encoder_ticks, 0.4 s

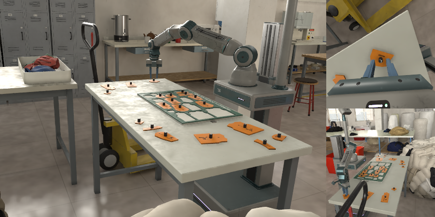R joints 54 68 -30 54 30 65 34, 332 -627 858, -1 1 -100, -91 41 1, 32. Torso joints 536. Base. Camera 1276 1430 1329, -43 -85 -30, -90 44 4
2662,2817,1710,2662,2388,2791,2435,32,536,0,0,2048

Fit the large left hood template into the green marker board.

2661,2830,1713,2667,2390,2769,2434,0,536,0,0,2048
